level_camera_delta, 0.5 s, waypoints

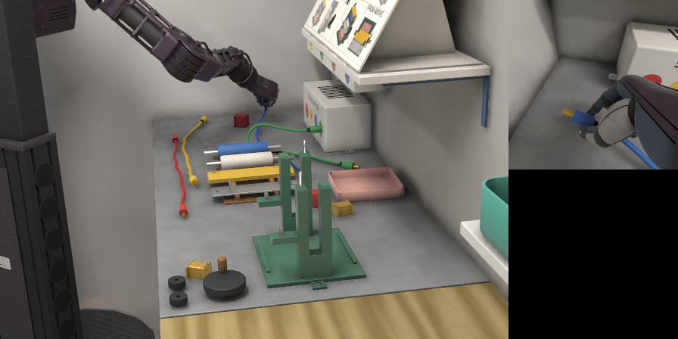R 8 573 2161, -2 83 56, 99 8 -8, 6, tips 13 25 104, 14 50 105, 6 38 53, -8 34 48, -18 34 44. Base. Camera 1447, -2 34 94, 100 5 0

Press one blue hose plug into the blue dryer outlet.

R504437463515533524494t501515495i502487495m500500500r499501499l500501499 B500500500
